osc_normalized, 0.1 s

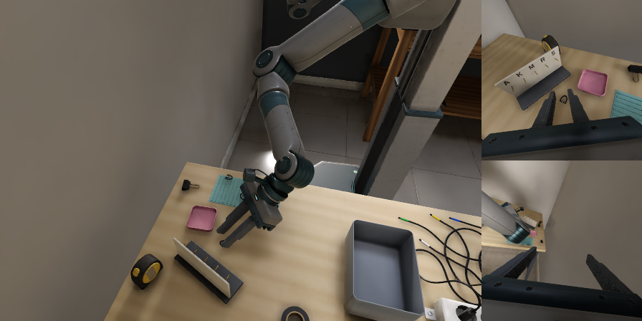R 509 23 442, 46 78 -43, 88 -36 30, 128. L 478 681 40, 59 33 -74, 48 -88 -2, 31. Camera 362 1061 739, 13 -68 -72, -98 -18 -1

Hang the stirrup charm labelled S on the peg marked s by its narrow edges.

[0.000, 0.000, 0.000, 0.000, 0.000, 0.000, -1.00, 0.002, 0.004, -0.001, -0.017, 0.009, -0.154, 0.51]
